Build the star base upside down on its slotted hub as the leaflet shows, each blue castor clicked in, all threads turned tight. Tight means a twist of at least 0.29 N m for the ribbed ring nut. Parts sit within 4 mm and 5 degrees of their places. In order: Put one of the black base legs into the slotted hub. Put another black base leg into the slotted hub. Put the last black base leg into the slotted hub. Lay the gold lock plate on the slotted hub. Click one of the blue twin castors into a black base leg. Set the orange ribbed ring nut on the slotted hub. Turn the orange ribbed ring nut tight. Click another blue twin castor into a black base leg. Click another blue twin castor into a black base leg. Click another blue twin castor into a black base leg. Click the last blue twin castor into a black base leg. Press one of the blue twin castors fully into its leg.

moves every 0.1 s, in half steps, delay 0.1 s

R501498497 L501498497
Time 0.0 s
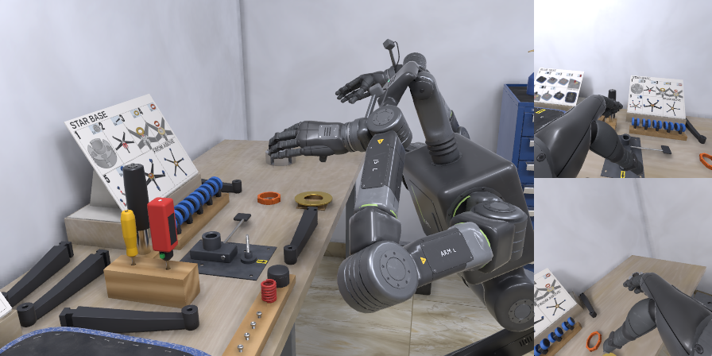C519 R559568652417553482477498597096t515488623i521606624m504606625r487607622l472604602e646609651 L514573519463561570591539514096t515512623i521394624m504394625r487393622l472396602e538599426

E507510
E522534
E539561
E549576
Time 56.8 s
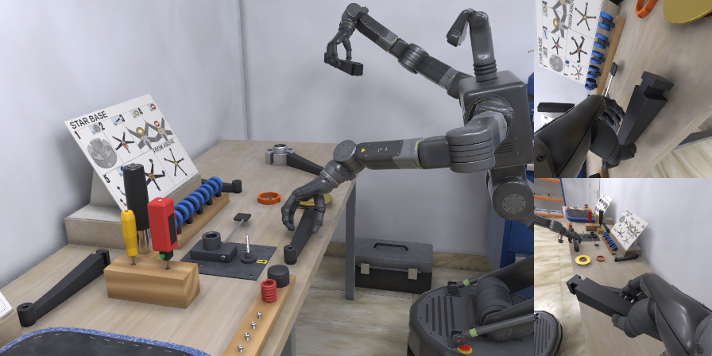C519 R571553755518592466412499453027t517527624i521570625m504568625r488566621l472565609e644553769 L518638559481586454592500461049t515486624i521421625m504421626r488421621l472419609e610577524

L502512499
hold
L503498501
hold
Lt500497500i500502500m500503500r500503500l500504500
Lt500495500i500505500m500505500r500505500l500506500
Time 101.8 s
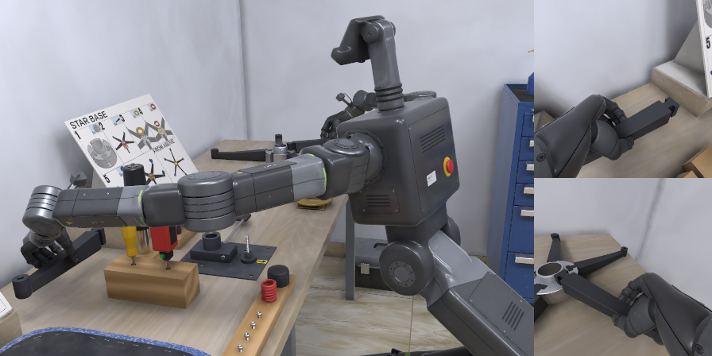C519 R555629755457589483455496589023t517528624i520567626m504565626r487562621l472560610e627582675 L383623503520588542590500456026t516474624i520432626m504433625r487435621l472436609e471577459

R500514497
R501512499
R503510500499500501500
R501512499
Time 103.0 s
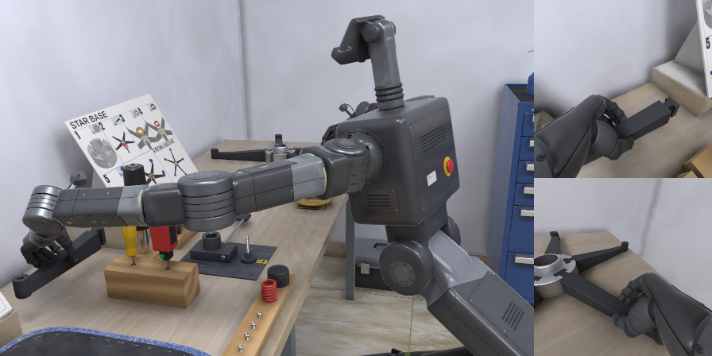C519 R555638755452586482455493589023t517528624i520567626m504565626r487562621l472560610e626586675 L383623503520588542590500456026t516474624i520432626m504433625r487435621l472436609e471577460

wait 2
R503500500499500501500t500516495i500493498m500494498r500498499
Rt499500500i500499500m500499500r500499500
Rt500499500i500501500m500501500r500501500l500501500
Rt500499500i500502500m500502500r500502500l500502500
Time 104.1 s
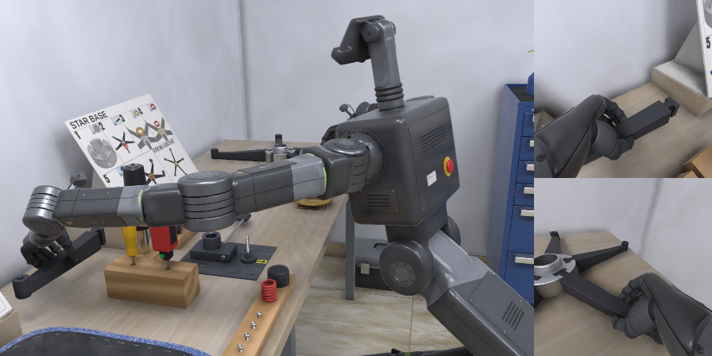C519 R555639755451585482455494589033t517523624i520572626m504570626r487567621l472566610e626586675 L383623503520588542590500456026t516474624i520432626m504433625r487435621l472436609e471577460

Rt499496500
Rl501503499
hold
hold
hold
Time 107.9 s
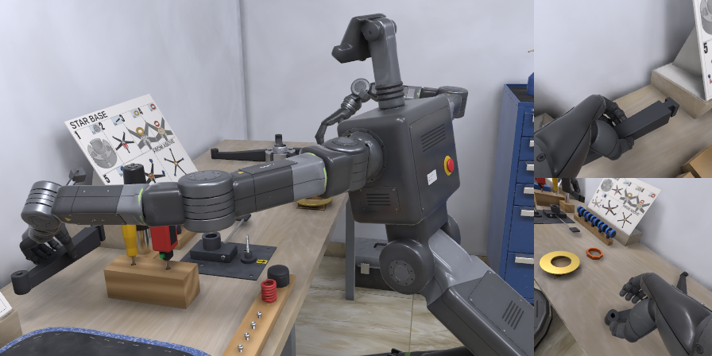C519 R552614682496596473400494493049t515515624i521579625m504579625r488579621l473582609e648579666 L383619503520588543590501456026t516474624i520432626m504433625r487435621l472436609e471577459

R504460498e496478499 L504456498e499490510
R501466501e496478499 L501460501e498484514
R501462501e493476499 L500458503e497482519
R501464501e491478498 L499460501e497484521
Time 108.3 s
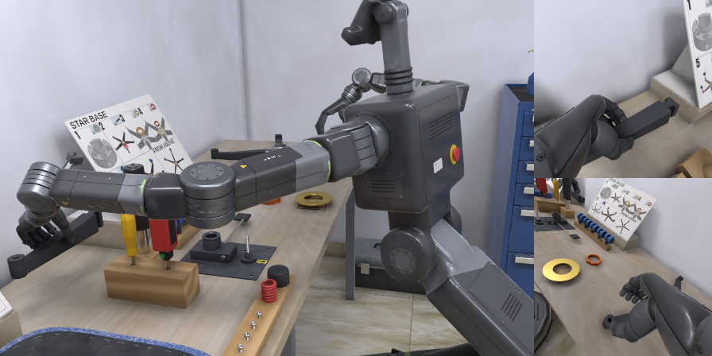C519 R552606681495596473401493493049t515515624i521579625m504579625r488579621l473582609e647573666 L383610503520588543590501456026t516474624i520432626m504433625r487435621l472436609e471575461

R501478501e491488498 L501474501500500500500e497492524
R501494501500500497500e493504499 L501490501e497508519
R501502501e494510500
L500498500
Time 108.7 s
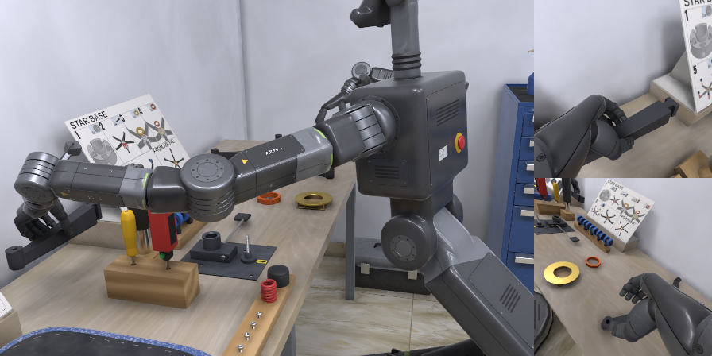C519 R552602682496596472400494493049t515515624i521579625m504579625r488579621l473582609e646571665 L383607503521588543590500456026t516474624i520432626m504433625r487435621l472436609e471573466

hold
hold
Rt500499500i500502500
Rt499490501i500513499m500507500r500502500
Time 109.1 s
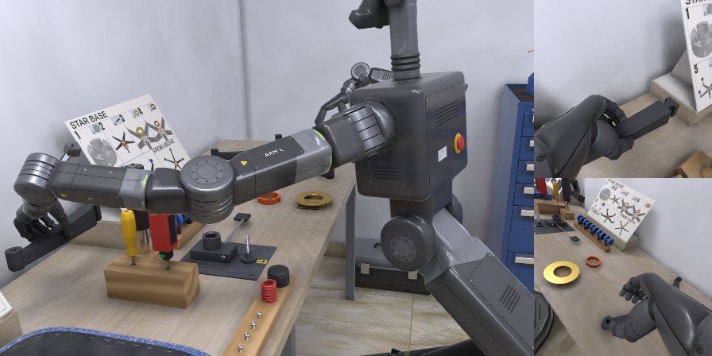C519 R552602682496596472400494493049t515515624i521579625m504579625r488579621l473582609e645572665 L383607503520588543590500456026t516474624i520432626m504433625r487435621l472436609e471574466

Rt497472498i500531494m500523497r499514499l499507499
Rt500458488i500542486m500535492r499531495l498521493
Rt500462484i500537484m500539487r500541488l497534484
Rt500475485i500522488m500526489r500536485l497535477
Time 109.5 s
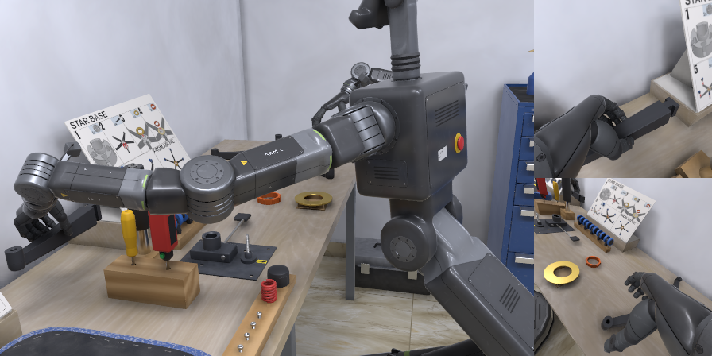C519 R552602682496596472400494493096t514481620i521615616m504607621r487601619l471596605e645572665 L383607503520588543590500456026t516474624i520432626m504433625r487435621l472436609e471574466

Rt501489491i500509494m500517491r501522488l499522482
Rt501496495m500508494r500510493l500509490
Rl500503496
R501500493501496501500t500504503i500493505m500495504r500495504l502496504
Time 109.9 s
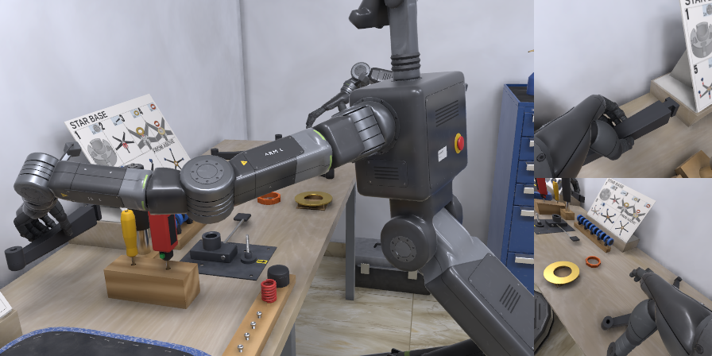C519 R552602682496596472400494493096t515464607i521630608m504629609r488630605l470624585e646572665 L383607503520588543590501456026t516474624i520432626m504433625r487435621l472436609e471574466

R496504480501488501500t500504504m500495504r500495504l501497503
R491510465504482501500t500504504i500494505m500495504r500495504
R485516451506474503500t500503503i500496504m500495504r500496504l500499502
R483518441507468504500t500503503r500496504
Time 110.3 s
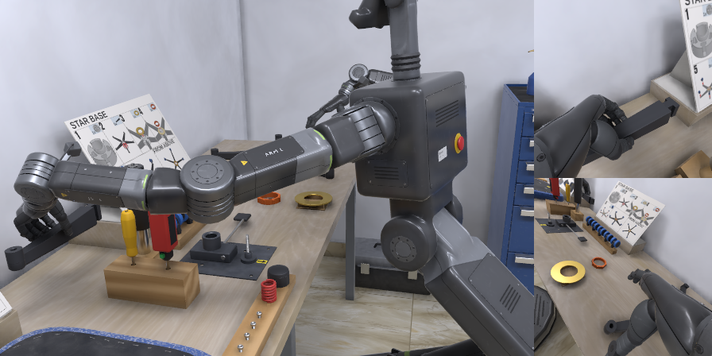C519 R550604677498597474402494483096t515468611i521623613m504624613r488625609l471621588e644573666 L383607503520588543590501456026t516474624i520432626m504433625r487435621l472436609e471574466

R481520434507464504500t500503502
R481522432509464502500t500503502l501497503
R481522432509462502500t500502501i500497501m500499501
R481520432507462504500t500499499i500499500m500500501l501499501
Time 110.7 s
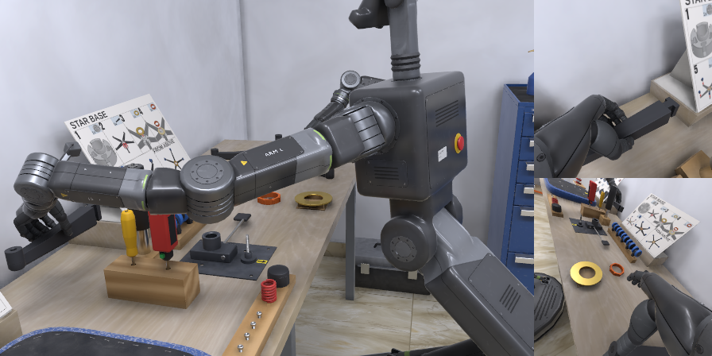C519 R546609663503598481410494458096t515472614i521621615m504621616r488622612l471619591e639578667 L383607503520588543590501456026t516474624i520432626m504433625r487435621l472436609e471574466

R481522432506464505500t500501500m500501500l500499501
R481522432506464505500m500500499e463522505
R482522430507462507500
R482522430506462508500
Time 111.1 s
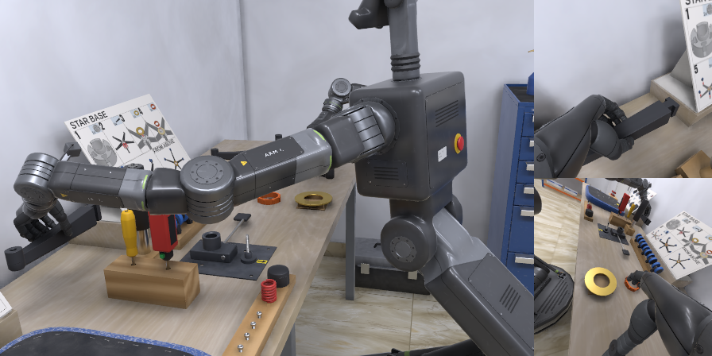C519 R541614649504599487425494434096t515473614i521620615m504621616r488622612l471617592e631583668 L383607503520588543590500456026t516474624i520432626m504433625r487435621l472436609e471574466

R482522430505462507500
R482522433505464507500
R482522436503464508500
R484522437503466508500
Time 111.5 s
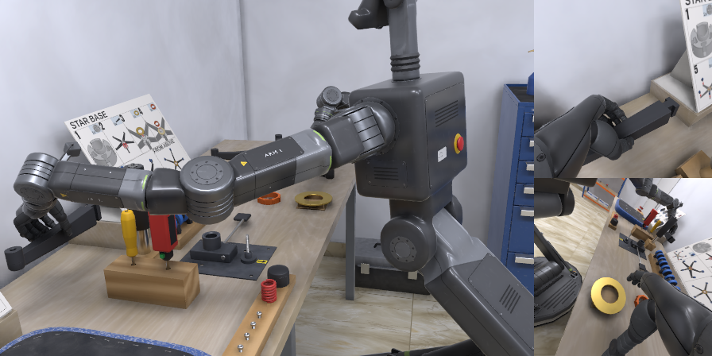C519 R536619635502600492446494416096t515473614i521620615m504620616r488622612l471617592e621589668 L383607503520588543590501456026t516474624i520432626m504433625r487435621l472436609e471574466

R486522441503468508500
R487524451503474505500
R491528462502480504500
R494530473502486504500
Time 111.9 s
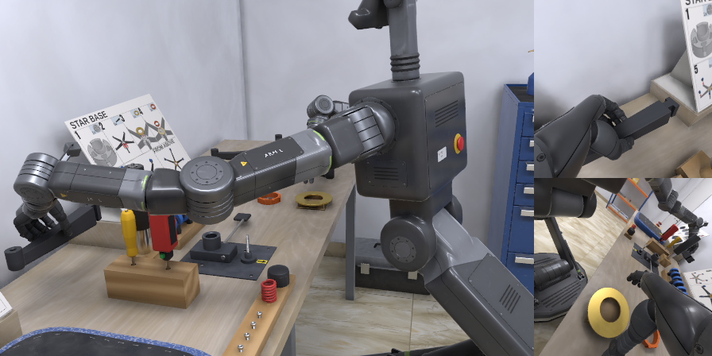C519 R532624623499600494465494406096t515473614i521620615m504620616r488622612l471617592e611595667 L383607503520588543590501456026t516474624i520432626m504433625r487435621l472436609e471574465

R499528486500492503500
R501522496
R503512500
hold
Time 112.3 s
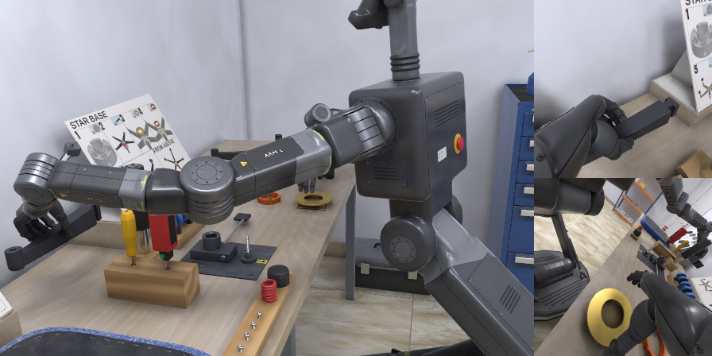C519 R531630620498600495470494405096t515473614i521620615m504620616r488622612l471617592e609598665 L383607503520588543590501456026t516474624i520432626m504433625r487435621l472436609e471574465

hold
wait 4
R503498503
hold
hold
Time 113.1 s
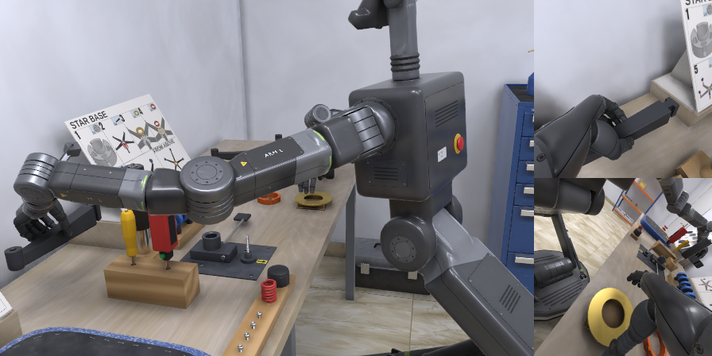C519 R531630621498600495470494405096t515473614i521620615m504620616r488622612l471617592e609599665 L383607503520588543590501456026t516474624i520432626m504433625r487435621l472436609e471574465

hold
R503518500
R501536501
R501544501
R501538501
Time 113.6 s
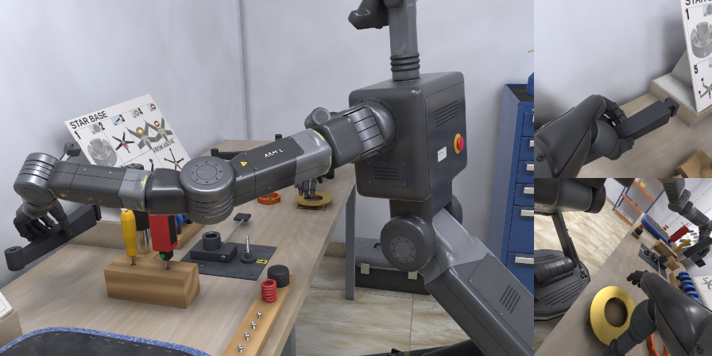C519 R531634621498600495470494405096t515473614i521620615m504620616r488622612l471617592e610600664 L383607503520588543590501456026t516474624i520432626m504433625r487435621l472436609e471574465

R503530500
R503520500
R503510500
hold
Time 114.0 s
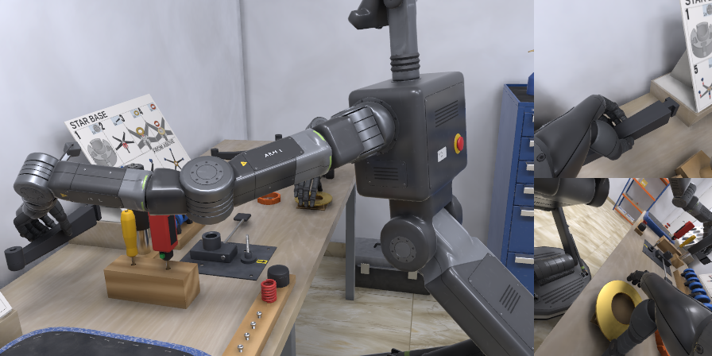C519 R531641621498600495470494405096t515473614i521620615m504620616r488622612l471617592e611603663 L383607503520588543590501456026t516474624i520432626m504433625r487435621l472436609e471574465

R501498501
hold
Rt500498499i500498502m500499502r500496502l501498502
Rt500503503i500492506m500493506r500491506l501493506
Rt500508505i500488508m500489508r500488508l501489508
Ri500493504m500492505r500496503l500495504
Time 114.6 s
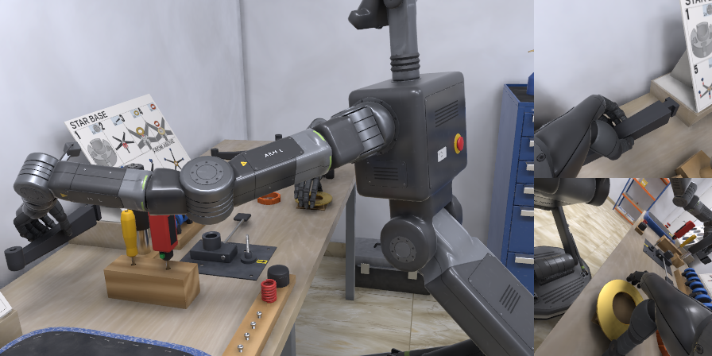C519 R531642621498600495470494405096t515473614i521618617m504619618r488618615l472615594e611603663 L383607503520588543590501456026t516474624i520432626m504433625r487435621l472436609e471574465

Rt500507504i500497501m500494503r500495503l500496503
Rt500505503i500496501m500499500r500496502l500497502
Rt500502500i500490504m500497500r500491503l500493504
Rt500510502i499485505m500495501l500495503
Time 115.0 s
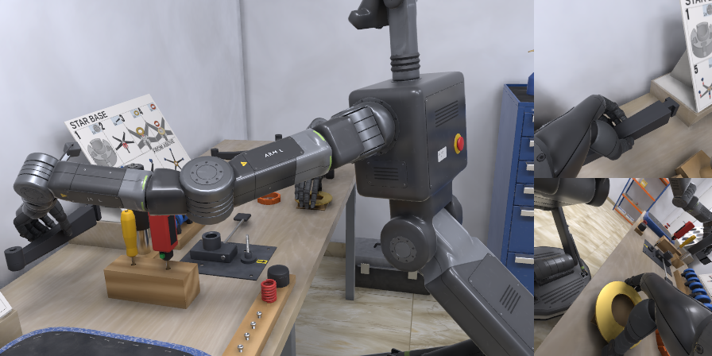C519 R531641621498600494470494405096t515480620i521612621m504611623r488610620l472607600e611603663 L383607503520588543590501456026t516474624i520432626m504433625r487435621l472436609e471574465

Rt500515503i499484505m500494501
Rt500516504m500495501
Rm500495501r500497501
hold
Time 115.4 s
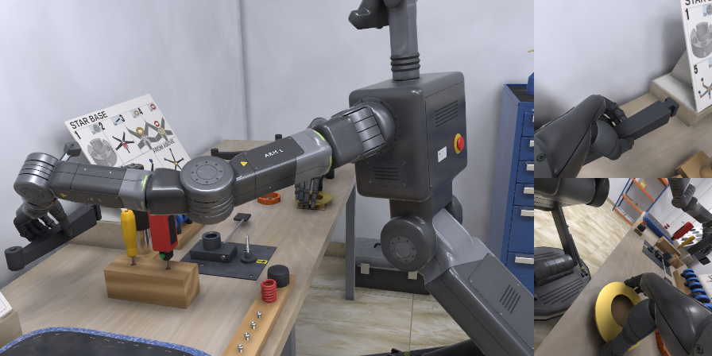C519 R531641621498600494470493405096t516483620i521610623m504609623r487605621l472602603e611603663 L383607503520588543590501456026t516474624i520432626m504433625r487435621l472436609e471574465

Rt498514503m500494501
Rl500498501
Rt498510503i499491503
hold
Rl500499501
Rt499512503i500492503m501495501
hold
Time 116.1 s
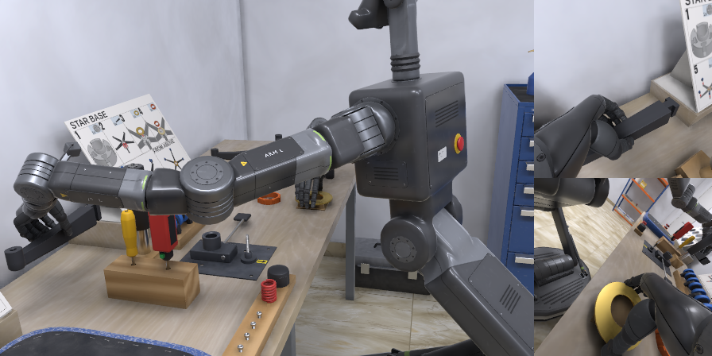C519 R531641621498600494470493405096t516481620i521610623m504609624r487605622l472601604e611603663 L383607503520588543590501456026t516474624i520432626m504433625r487435621l472436609e471574466

hold
hold
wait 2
R503476500 L513474509
R504448504 L525452520
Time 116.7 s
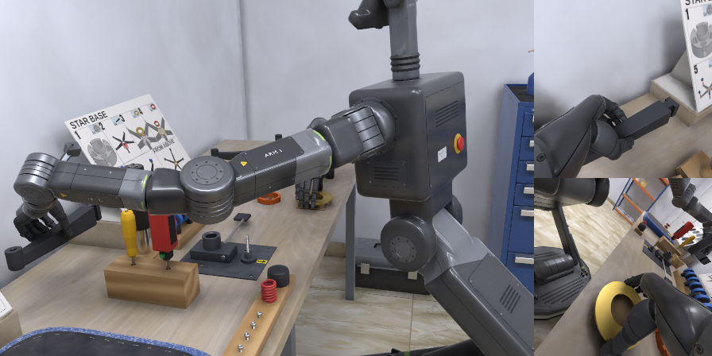C519 R531641621498600494470494405096t517483621i522611622m504610624r487606622l472600605e611603663 L383607503520588543590500456026t516474624i520432626m504433625r487435621l472436609e471574466

R514426518500506500500e510464519 L536428529
R530424535500512500500r501494501l500502499e534454522 L542416535
R548436557500520500500r500499500 L547404540
R559452572500526500500 L549404541
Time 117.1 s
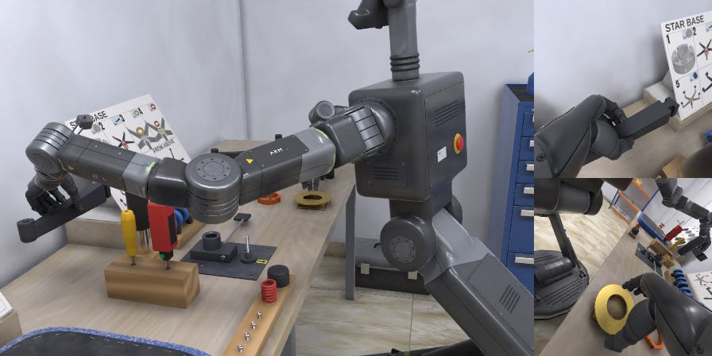C519 R535626626498600495465494407094t515493623i521600626m505604625r487602622l472601604e614596666 L390592509520588543590501456026t516474624i520432626m504433625r487435621l472436609e474571459

R541476550500518500500 L533436527
R517490520
hold
hold
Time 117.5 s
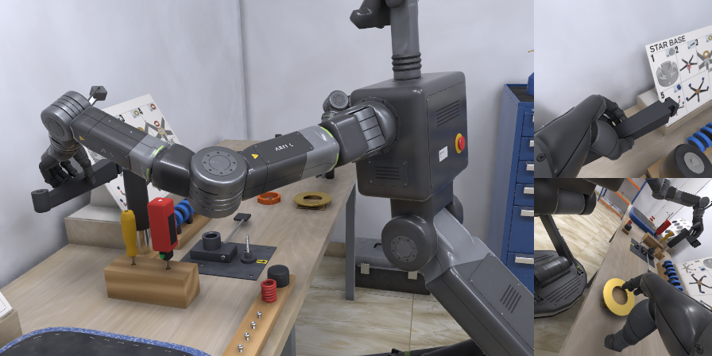C519 R542622634497600495455494411093t515494623i521600626m505604625r487602622l472602604e626589667 L395582514520588543590501457026t516474624i520432626m504433625r487435621l472436609e475568457

hold
hold
R489500482500494500500t500498501i500503499m499499501r500501499
R472504462500488500500t500492499i500508497m499505500r500507498l500505497
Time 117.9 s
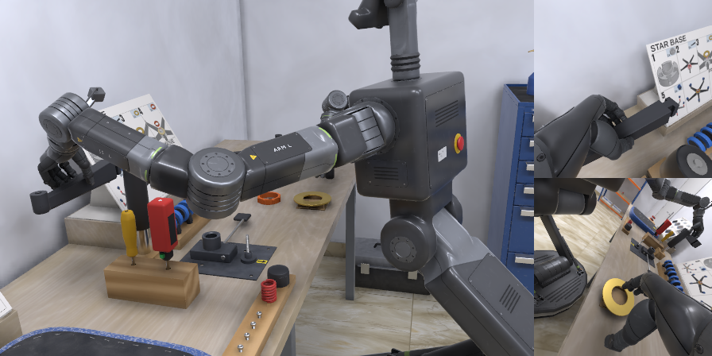C519 R541622634497600495455494411093t515493623i521600626m505604625r487602622l472602604e626589667 L395582514520588543590501456026t516474624i520432626m504433625r487435621l472436609e475568457

R459506447500482500500t500487495i500515493m500511496r500512495l500507495
R456508444500482500500t500485493i500518491m500515492r500515493l500511492
R466518454500484500500t501487492i500516491m500513492l500509493
R480528469500490500500t499492495i500512492r500508495
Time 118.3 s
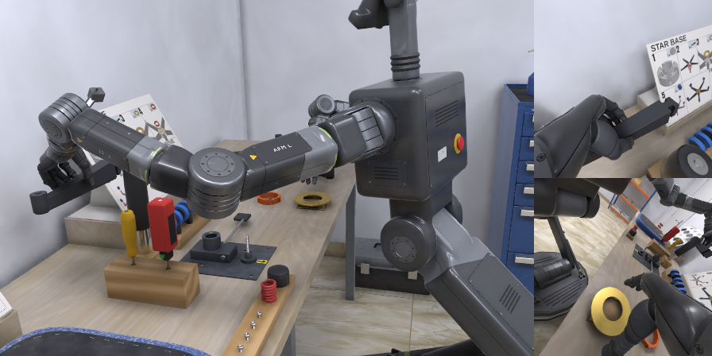C519 R532624623498600495467494406096t515479618i521612621m504616620r487616616l473608599e612595667 L395582513520588543590500456026t516474624i520432626m504433625r487435621l472436609e475568457

R492530485t500496497i500509493m500503498
R498526496500498503500l499504497
R503514500l499504497
Ri500499500l499504496
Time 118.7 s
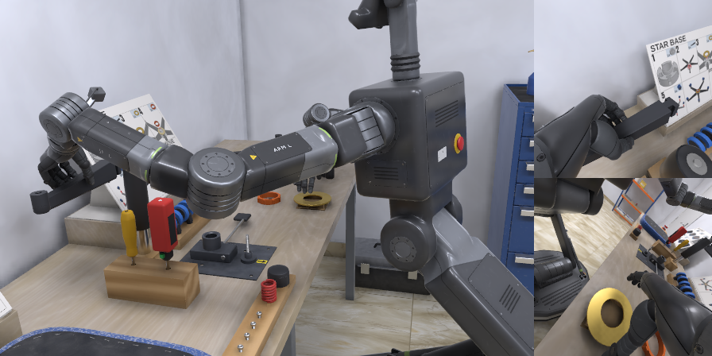C519 R530630620498600495470494405096t516473614i521622615m504621616r487621613l472613596e608599665 L395582514520588543590501456026t516474624i520432626m504433625r487435621l472436609e475568457

R503498500500500500500i500498501l499504497
hold
hold
R503518503l500501499
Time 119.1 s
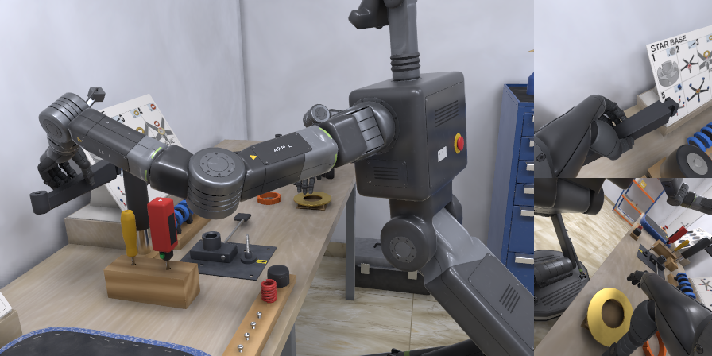C519 R530630620498600495470494405096t516473614i521621615m504621616r487621613l471617592e608599665 L395582513520588543590501456026t516474624i520432626m504433625r487435621l472436609e475568457

R503538503
R501544501
R500538500
R503530500
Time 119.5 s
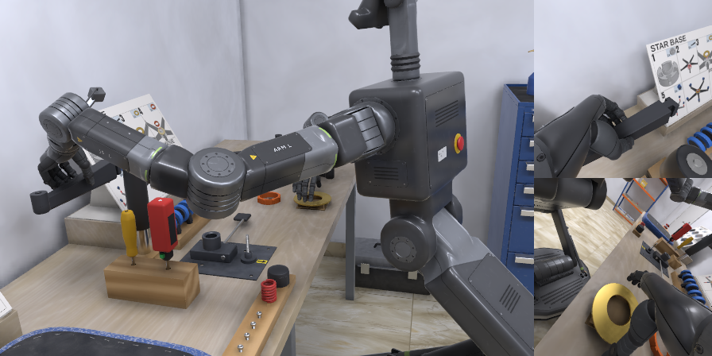C519 R530637621498600495470494405096t516473614i521620615m504621616r487621613l471618592e609601663 L395582514520588543590501456026t516474624i520432626m504433625r487435621l472436609e475568457

R503520500500500500500
R503510500
R503502500
hold
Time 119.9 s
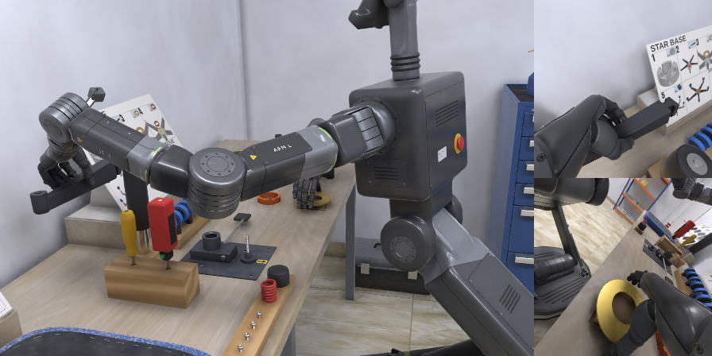C519 R530642620499600495470494405096t516473614i521620615m504621616r487621613l471618592e609603662 L395582514520588543590501456026t516474624i520432626m504433625r487435621l472436609e475568457

hold
Rt499504503i500493504m500494504r500494504l501495504
Rt500511507i500488508m500489508r500488508l501490508
Rt500512507i500489507m500489507l500490508
Ri500499500m500494503r500494503l500496504
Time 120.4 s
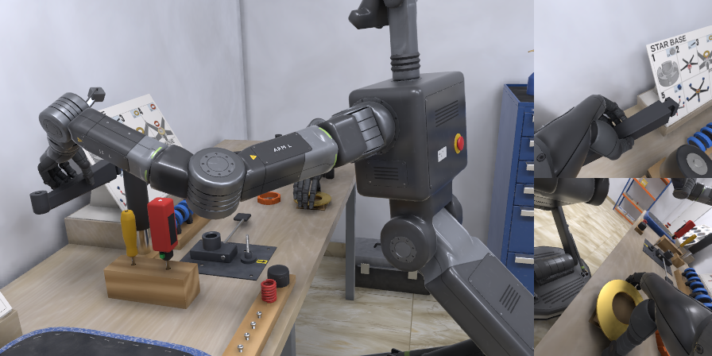C519 R530641620498600495470494405096t515479619i521614620m504614622r487614618l472611597e610603662 L395582513520588543590501456026t516474624i520432626m504433625r487435621l472436609e475568457

Rt500502500i500495501m500500498r500495502l500495503
Rt500505501i500491503m500498499
Rt500513503i499486505m500494501
Rt500515503m500494501r500499500
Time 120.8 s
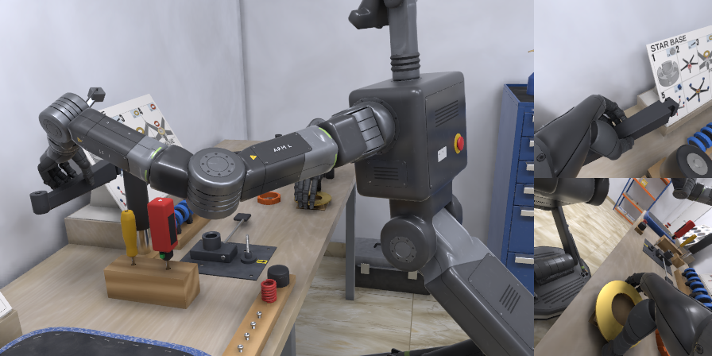C519 R530642620498600495470494405096t515483620i521611621m504611622r487608621l473602603e610603662 L395582514520588543590501456026t516474624i520432626m504433625r487435621l472436609e475568457

Rt500515504i499484506m500491503r501497501l499502499
Rt499517503i499483506l499501500
Rm501490503
Rt498516503i499489504r501498500
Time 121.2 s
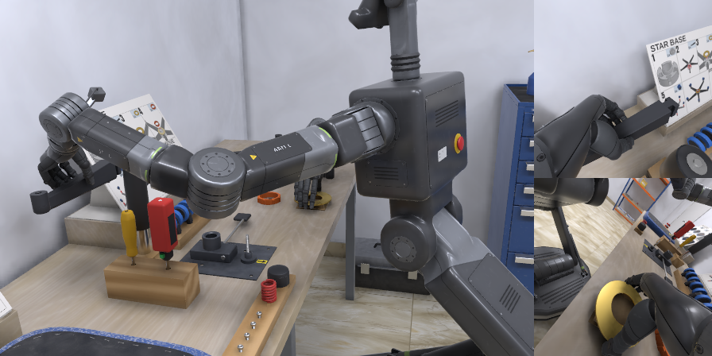C519 R530641621498600494470494405096t517486621i521612622m504611623r487608621l472602604e610603662 L395582514520588543590501456026t516474624i520432626m504433625r487435621l472436609e475568457

Rt498512502
Rr501497501
hold
hold
Ri500491503
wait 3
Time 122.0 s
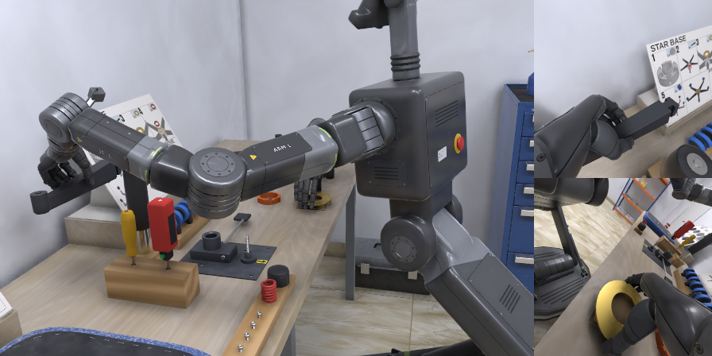C519 R530641621498600494470494405096t517486621i522613621m504611623r487608621l472602604e610603662 L395582514520588543590501456026t516474624i520432626m504433625r487435621l472436609e475568457

hold
R503474500500500500500 L517482518500502500500
R504446504 L529468537499504501500
R514426521500506500500 L543454554499506501500
R530424538500514500500 L550448564499508501500
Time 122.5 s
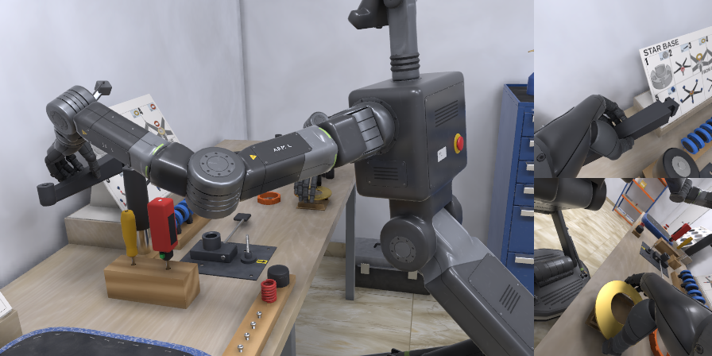C519 R530634621498600494470494405096t517486621i522612621m504611623r487609621l472602604e609601663 L399579518521588542589501455026t516474624i520432626m504433625r487435621l472436609e475568457

R550434558500522500500e571448523 L556444575500510500500
R564446576500526500500 L558440579500510500500
R568456583500528500500 L561438582499510501500
R567460581500530500500 L560438580499510501500
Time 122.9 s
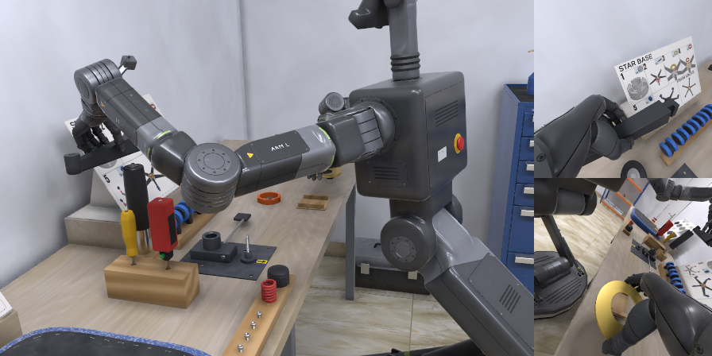C519 R541622634497600495455494411096t517486621i522612621m504611623r487609621l472602604e623591667 L410567534523589540586501449026t516474624i520432626m504433625r487435621l472436609e473567460

R561464573500526500500 L558440579500510500500
R553466564500522500500 L558442579500510500500
R544472553500520500500 L561448582499512501500e473482554
R538476545500516500500 L563454586499512501500e476480554
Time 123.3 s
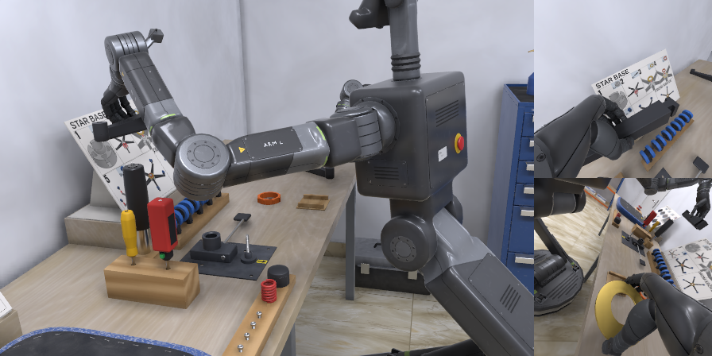C519 R553615649496600495439494421096t517486621i522612621m504611623r487609621l472602604e641579666 L423556551525589538582501443026t516474624i520432626m504433625r487435621l472436609e468565470

R530482532500512500500 L564466587500512500500
R521486522500508500500 L566476589500512500500
R511492512 L567486590500512500500
L567492590499510501500
